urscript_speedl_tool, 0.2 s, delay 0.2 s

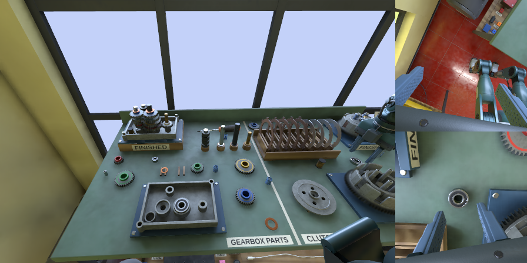R 598 441 434, -1 100 1, 30 1 -95, 49. L -445 221 60, 0 100 -1, 94 0 34, 110. Base. Head -20 38. Camera 491, 0 61 79, 100 0 0

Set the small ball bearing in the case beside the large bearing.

speedl(in_tool([0.027, -0.003, 0.047, 0.00, 0.00, 0.00]), a=5) # right
rq_move(142) # right
speedl(in_tool([0.000, 0.000, 0.000, 0.00, 0.00, 0.00]), a=5) # left
rq_move(0) # left
set_base([0.000, 0.000, 0.00])
set_head([0.00, 0.00])
